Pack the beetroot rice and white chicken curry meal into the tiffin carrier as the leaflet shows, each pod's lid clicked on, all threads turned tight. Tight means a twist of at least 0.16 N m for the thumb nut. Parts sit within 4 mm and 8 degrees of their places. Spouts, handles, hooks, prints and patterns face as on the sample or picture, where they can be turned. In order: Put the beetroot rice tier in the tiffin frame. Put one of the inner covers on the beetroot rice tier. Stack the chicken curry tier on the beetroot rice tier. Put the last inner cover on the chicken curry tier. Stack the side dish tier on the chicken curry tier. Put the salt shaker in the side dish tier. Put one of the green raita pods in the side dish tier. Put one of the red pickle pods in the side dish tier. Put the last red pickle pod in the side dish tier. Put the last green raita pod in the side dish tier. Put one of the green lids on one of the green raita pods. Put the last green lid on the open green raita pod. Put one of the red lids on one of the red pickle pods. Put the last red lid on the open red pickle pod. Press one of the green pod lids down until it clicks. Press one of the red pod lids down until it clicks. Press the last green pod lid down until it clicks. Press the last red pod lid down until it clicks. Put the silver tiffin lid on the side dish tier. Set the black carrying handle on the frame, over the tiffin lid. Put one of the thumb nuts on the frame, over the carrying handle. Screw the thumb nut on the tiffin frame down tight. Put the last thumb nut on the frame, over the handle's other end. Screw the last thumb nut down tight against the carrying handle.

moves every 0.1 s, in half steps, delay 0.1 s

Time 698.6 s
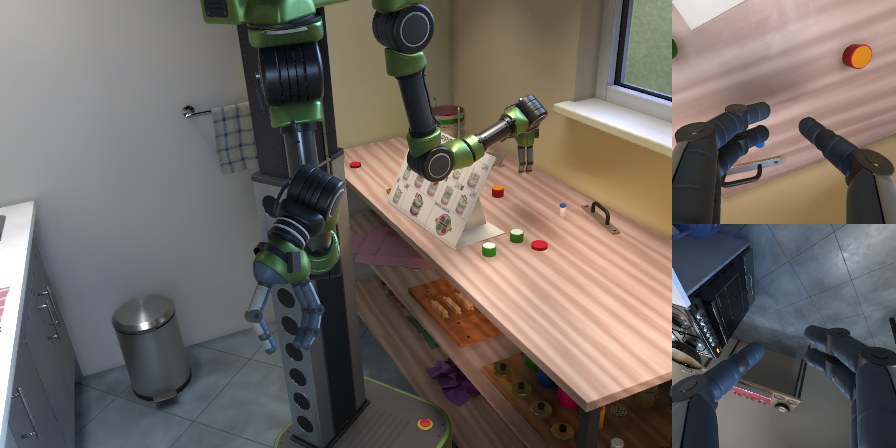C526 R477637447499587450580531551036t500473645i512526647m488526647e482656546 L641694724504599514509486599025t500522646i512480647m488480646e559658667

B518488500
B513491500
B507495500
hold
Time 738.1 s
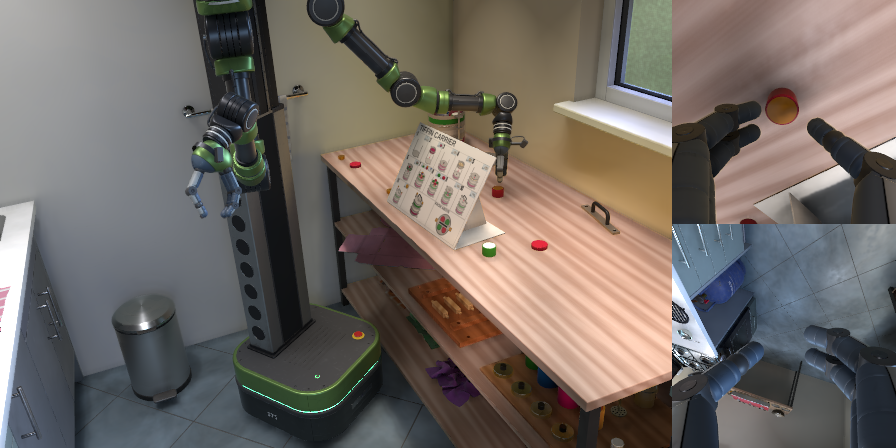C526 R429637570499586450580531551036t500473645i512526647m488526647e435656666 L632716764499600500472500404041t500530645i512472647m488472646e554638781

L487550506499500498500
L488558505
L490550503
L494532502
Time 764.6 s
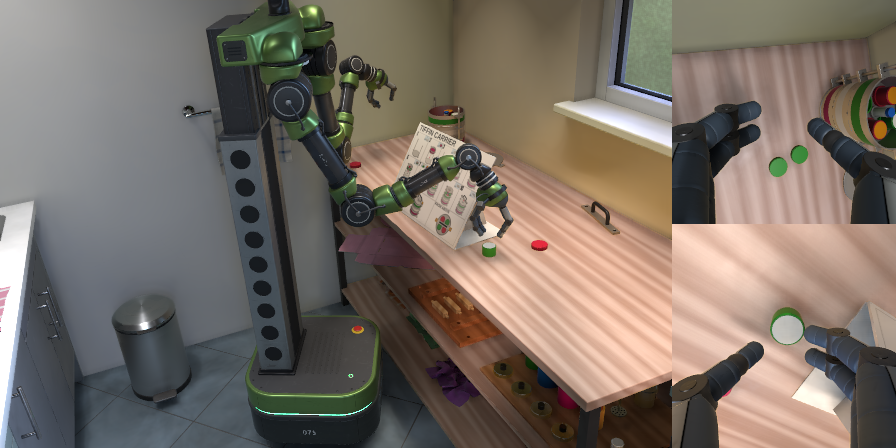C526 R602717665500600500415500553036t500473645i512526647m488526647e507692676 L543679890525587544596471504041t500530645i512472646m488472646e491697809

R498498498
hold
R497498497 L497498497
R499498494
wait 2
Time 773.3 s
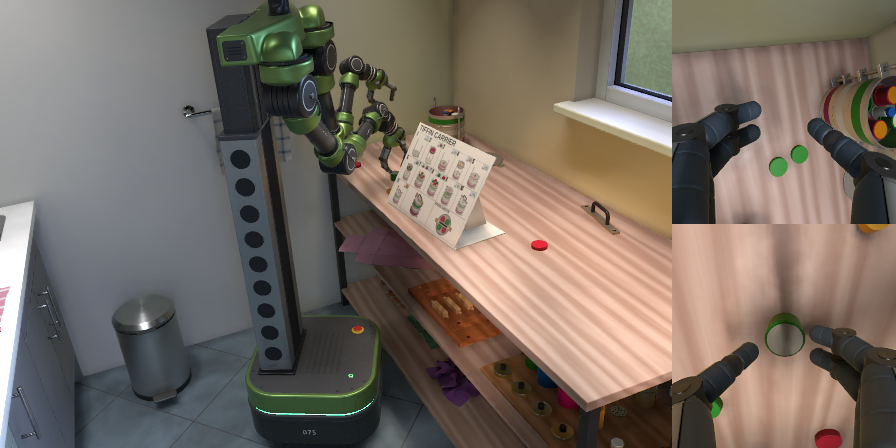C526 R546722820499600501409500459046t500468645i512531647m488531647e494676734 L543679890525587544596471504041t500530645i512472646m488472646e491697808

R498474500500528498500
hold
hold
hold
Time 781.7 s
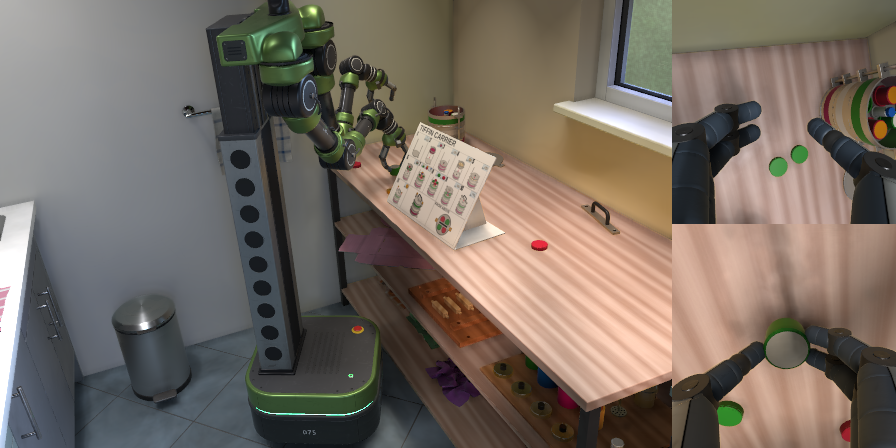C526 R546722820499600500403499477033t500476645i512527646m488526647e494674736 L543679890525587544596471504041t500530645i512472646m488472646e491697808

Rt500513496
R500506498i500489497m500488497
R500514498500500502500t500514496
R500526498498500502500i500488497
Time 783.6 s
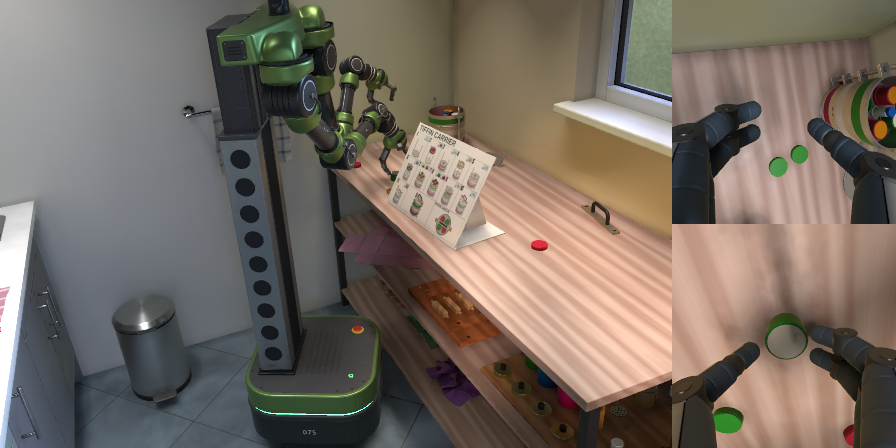C526 R547724820499600502402499479046t500469645i512532646m488531647e494674736 L543679890525587544596471504041t500530645i512472646m488472646e491697808

R494474493543556493500
R497478495544564497500
R497480497544566503500
R497480497543566509500
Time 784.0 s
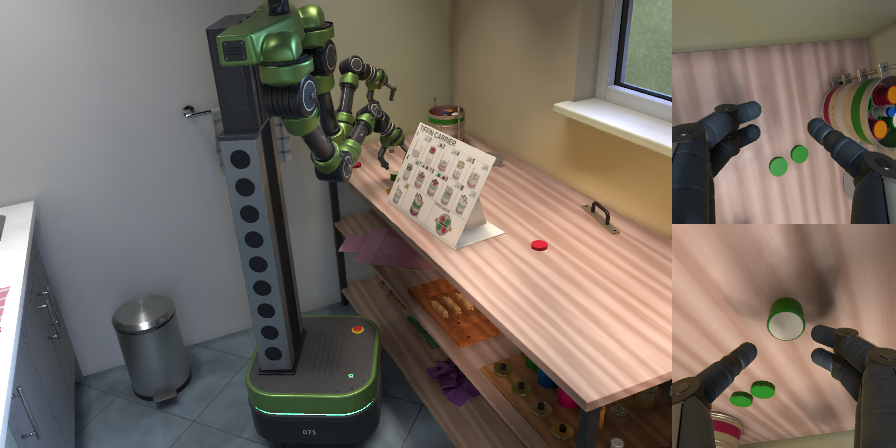C526 R546719819508596526401505511048t500467645i512532646m488532647e490681728 L543679890525587544596471504041t500530645i512472646m488472646e491697808

R497480495542566514500
R497478497541566518500
R497478497539566520500
R497478497538564525500
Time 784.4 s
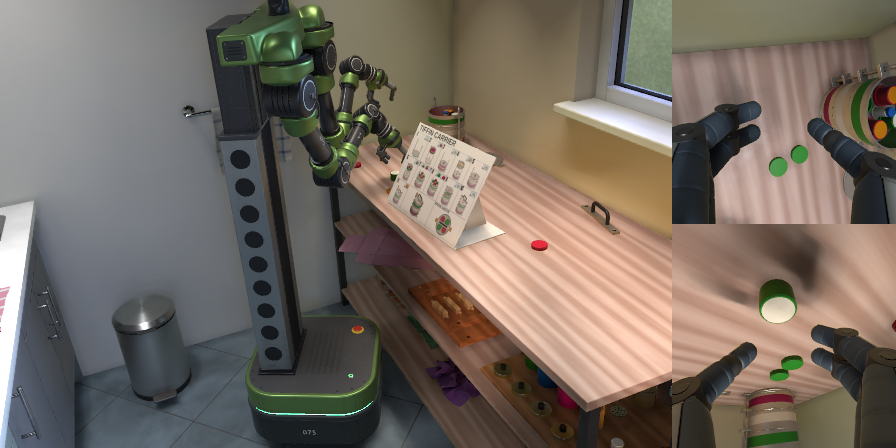C526 R546715819516588545414490550048t500467645i512532646m488532647e488684725 L543679890525587544596471504041t500530645i512472646m488472646e491697808

R497478497536564527500
R497478497537562531500
R497476497536562533500
R497476497534562536500
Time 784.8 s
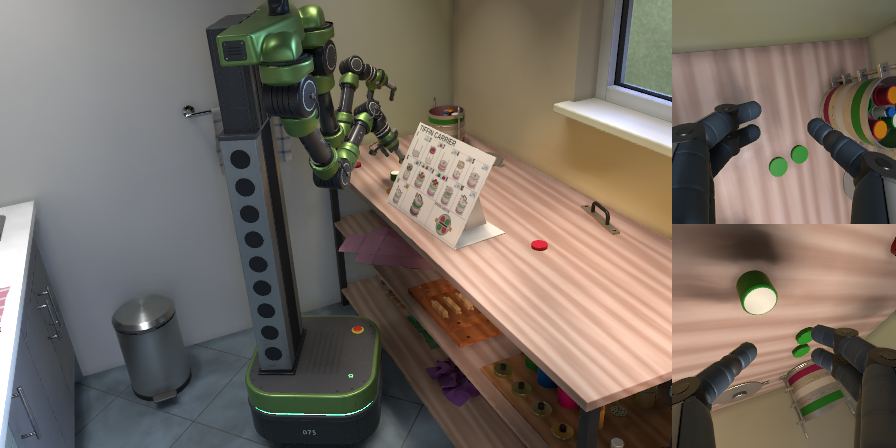C526 R546712819523579557443463574048t500467645i512532646m488532647e489685724 L543679890525587544596471504041t500530645i512472646m488472646e491697808

R498476498533560538500
R498476498531560540500
R496474499529558541500
R496474499527558541500
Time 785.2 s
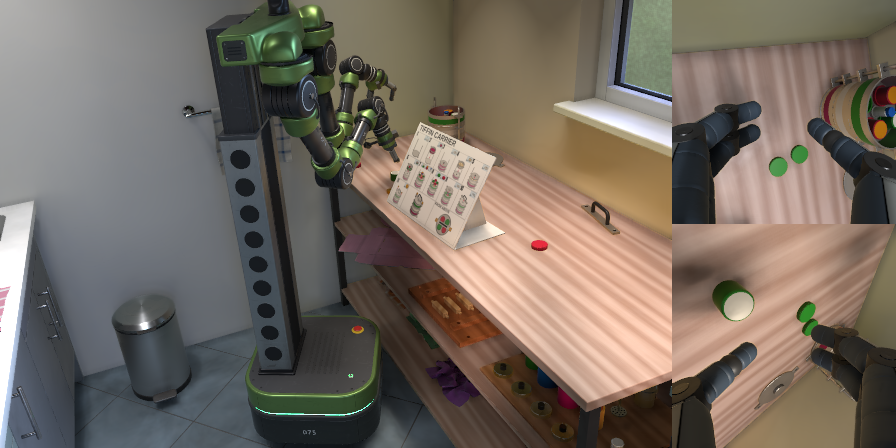C526 R546708819529572563485438577048t500467645i512532646m488532647e491684724 L543679890525587544596471504041t500530645i512472646m488472646e491697808

R498476498526558544500
R498476498524558546500
R498478498522558546500
R498484498520560547500
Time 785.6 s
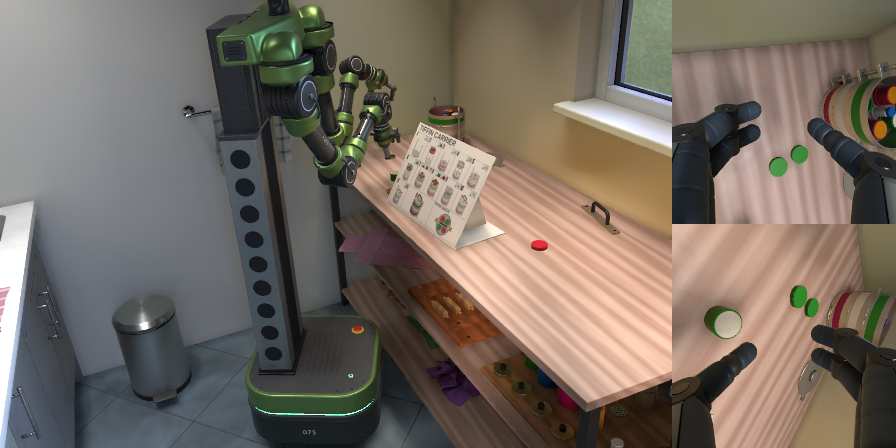C526 R546703819533570563529429564048t500467645i512532646m488532647e494683724 L543679890525587544596471504041t500530645i512472646m488472646e491697808

R496496499518560547500
R496508499516560548500
R498516498514560548500
R498520498512560548500
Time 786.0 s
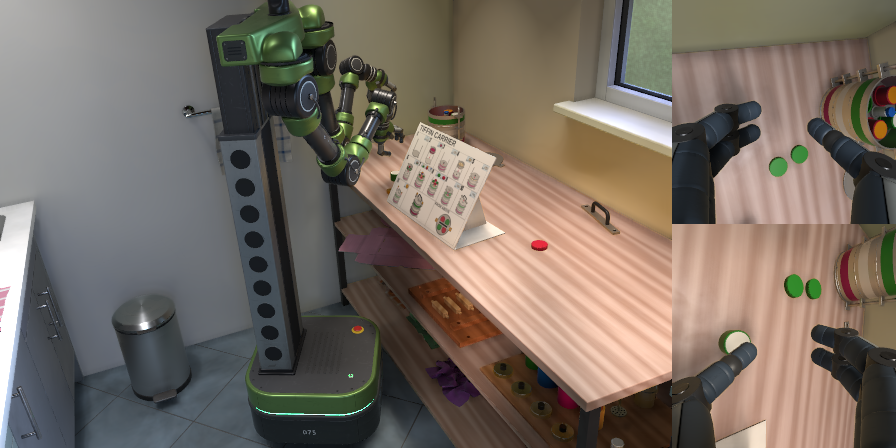C526 R546702819535573559568437537048t500467645i512532646m488532647e496682724 L543679890525587544596471504041t500530645i512472646m488472646e491697808

R500522498509560549500
R500520500506562548500
R500520500504562548500
R498520500502564547500
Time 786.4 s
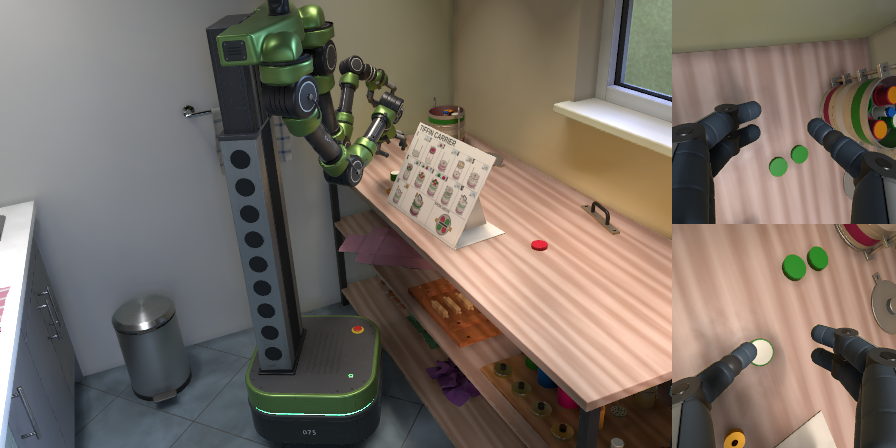C526 R546706819533580550592461503048t500467645i512532646m488532647e498682723 L543679890525587544596471504041t500530645i512472646m488472646e491697808

R498520500500566547500
R498518500497566544500
R500518500493566542500
R500518500488566541500
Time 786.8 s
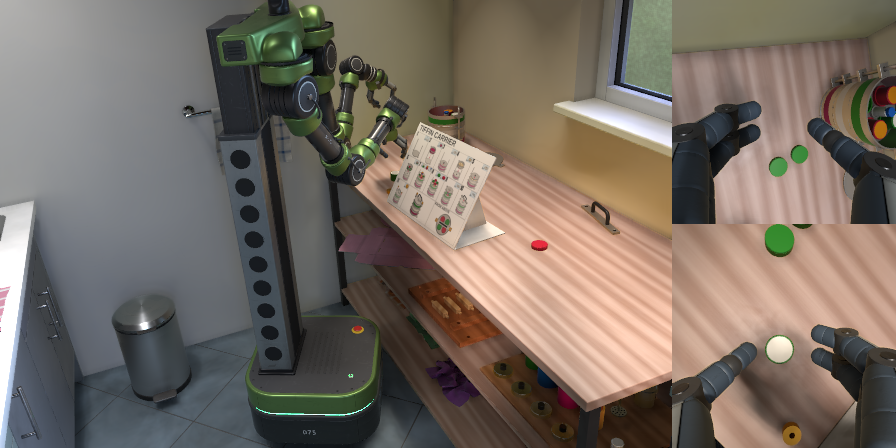C526 R546710820526589538593488464048t500467645i512532646m488532647e500681723 L543679890525587544596471504041t500530645i512472646m488472646e491697808

R500518502484566540500
R498518502478566540500
R500516502473564536500
R500512502472554531500
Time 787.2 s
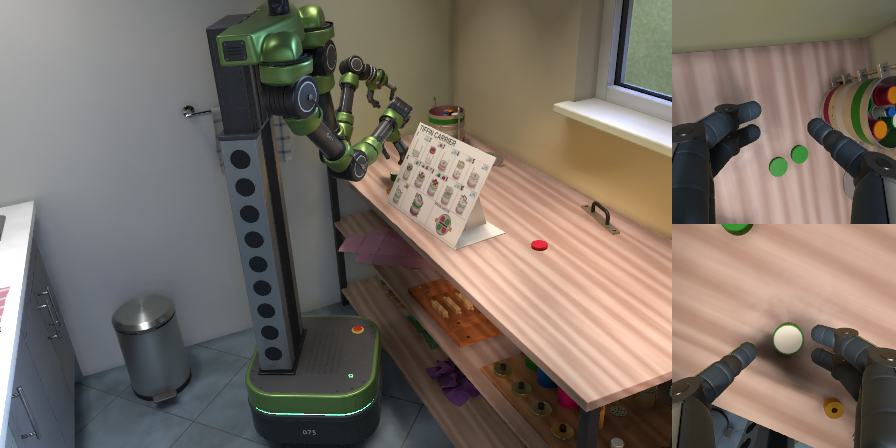C526 R546714820514597520571504430048t500467645i512532646m488532647e502678726 L543679890525587544596471504041t500530645i512472646m488472646e491697808

R500508500472540524500
R498504498481522514500
R498500498491510506500
hold
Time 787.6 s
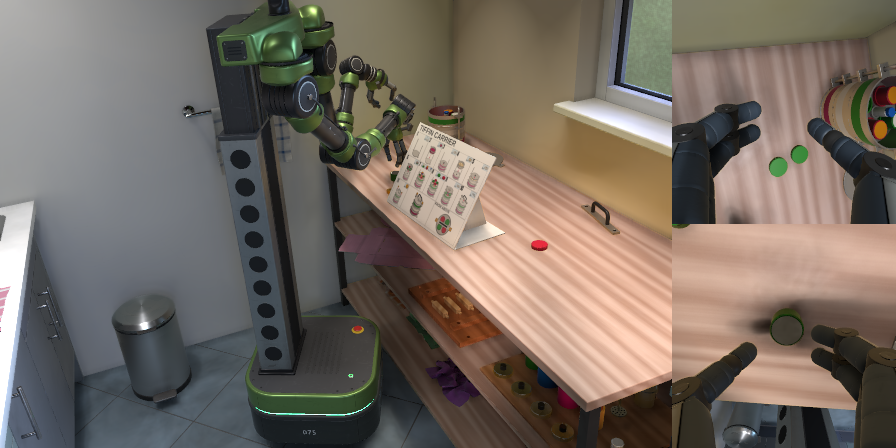C526 R546716820500600502549501413048t500467645i512532646m488532647e506672732 L543679890525587544596471504041t500530645i512472646m488472646e491697808

hold
hold
R498514498
R499530496
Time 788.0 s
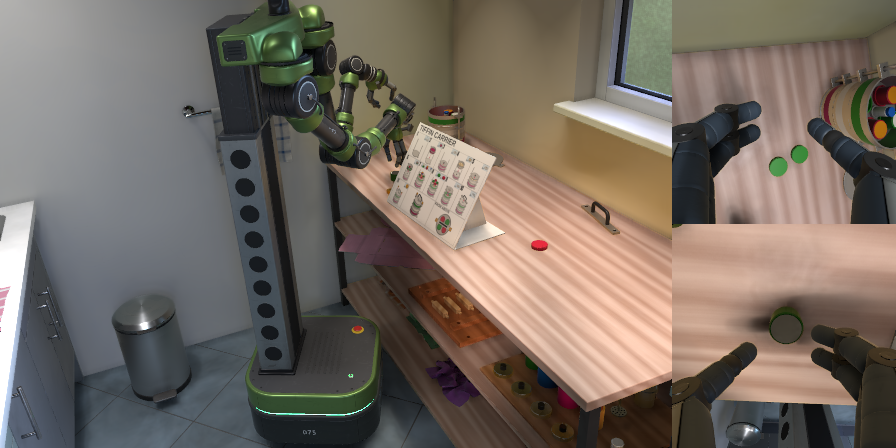C526 R546716820500600501548501412048t500467645i512532646m488532647e506671733 L543679890525587544596471504041t500530645i512472646m488472646e491697808

R499550496
R499558496500500498500
R497550497
R497532497
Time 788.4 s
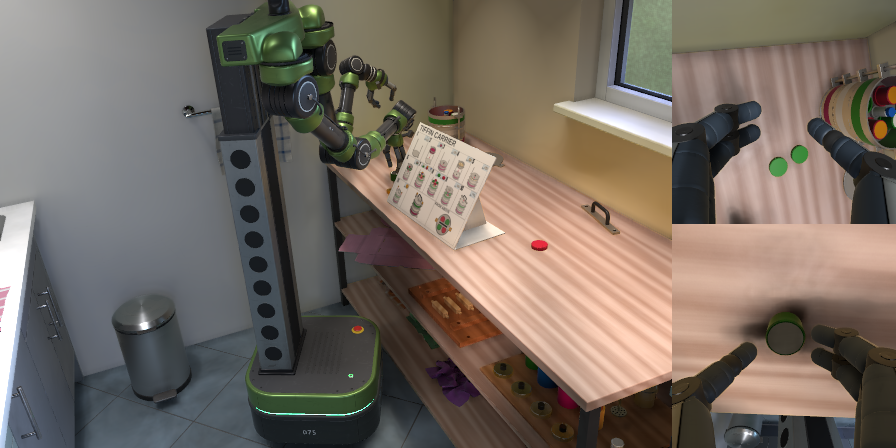C526 R546724819500600500548500412048t500467645i512532646m488532647e505672732 L543679890525587544596471504041t500530645i512472646m488472646e491697808

R498514498
hold
hold
hold
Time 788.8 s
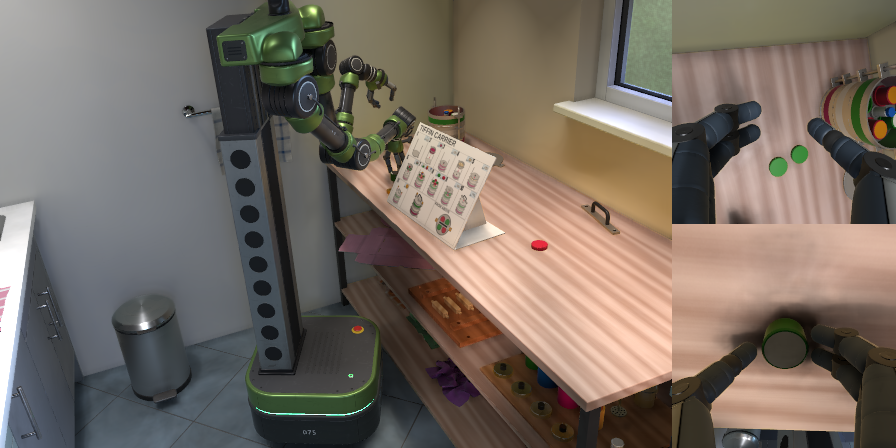C526 R546728819501600500548500412048t500467645i512532646m488532647e505672732 L543679890525587544596471504041t500530645i512472646m488472646e491697808

Rt500504500i500496500m500495500
Ri500495500
R498498498500502500500t500504500m500495500
Rt500504500i500495500m500495500
Rt500504500i500495500m500495500
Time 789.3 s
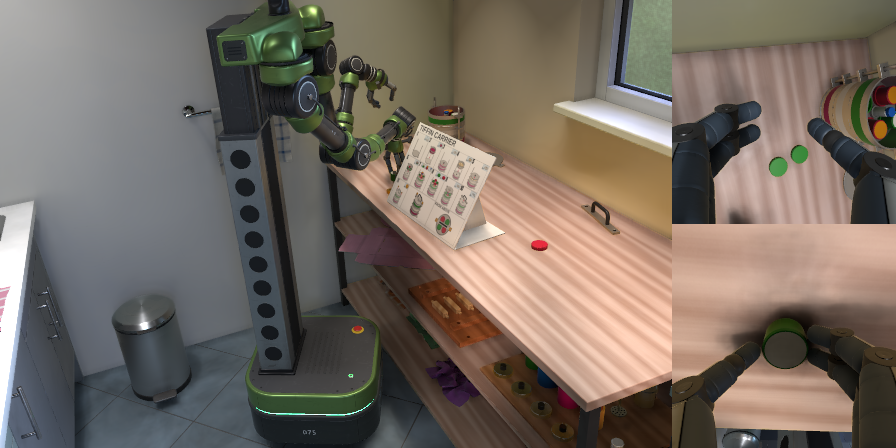C526 R546728819501600500548500412040t500470645i512528646m488528647e505672732 L543679890525587544596471504041t500530645i512472646m488472646e491697808

Rt500504500m500494500
Rt500501500i500499500m500499500
R498496498t500507498i500496499m500495498
R498486498500498500500t500513496i500491498m500491497
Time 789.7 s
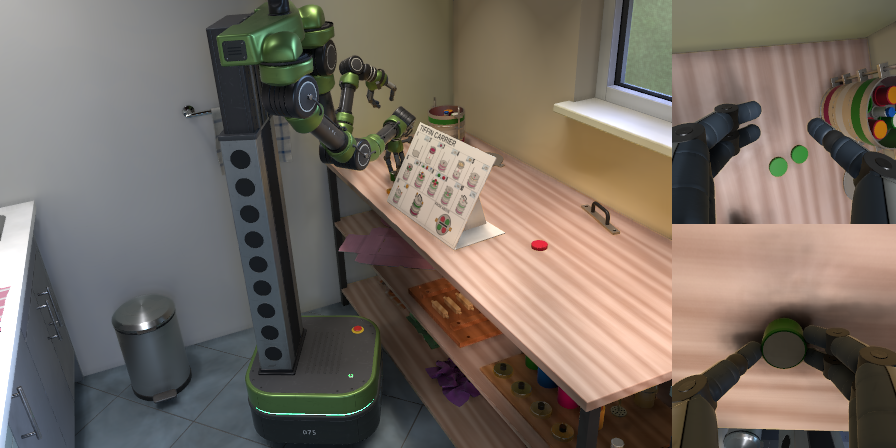C526 R546728819500600500547500412036t500472646i512525647m488525647e505672732 L543679890525587544596471504041t500530645i512472646m488472646e491697808

R500476498t500516495i500488497m500487496
R500466498i500488496
R500466498t500515495i500487496m500486496
R498474498
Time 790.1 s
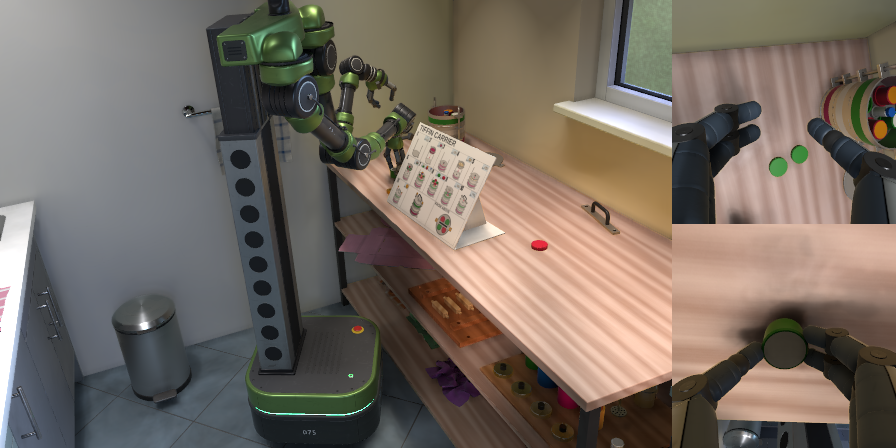C526 R546724819500600500548500412033t500474645i512524646m488524647e505672732 L543679890525587544596471504041t500530645i512472646m488472646e491697808

hold
hold
hold
R498508498498500498500
R498516500
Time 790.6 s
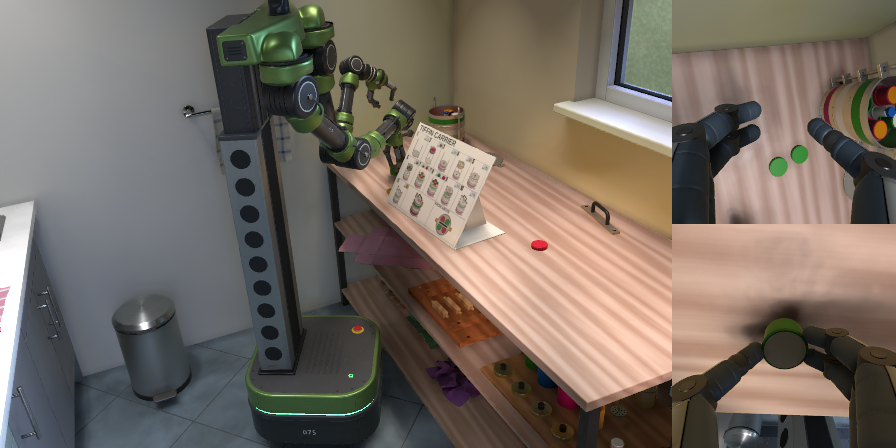C526 R546722819500600500548500412033t500474644i512524646m488524647e505672732 L543679890525587544596471504041t500530645i512472646m488472646e491697808

R498526500498500498500
R498530500498500498500
R498526498
R498516498
